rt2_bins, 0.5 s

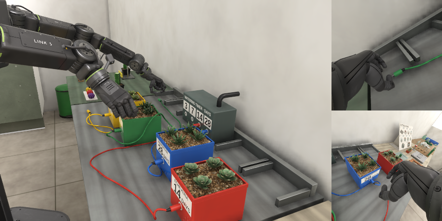R 643 -135 1010, 21 29 -93, 82 -58 0, 11, tips 14 23 90, 15 56 91, 5 36 62, -8 34 55, -18 33 50. L 617 509 856, 12 -17 -98, -82 -58 0, 13, tips 14 -22 90, 14 -57 91, 5 -37 63, -8 -34 55, -18 -33 50. Base. Camera 837 -772 1300, -13 91 -38, 99 14 1

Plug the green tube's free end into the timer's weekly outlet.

0 128 128 128 128 128 128 220 128 128 128 128 128 128 128 128 128 128 128 128 128 128 128 134 119 106 128 128 127 215 128 128 128 128 128 128 128 128 128 128 128 128 128 128 128 128 128 128
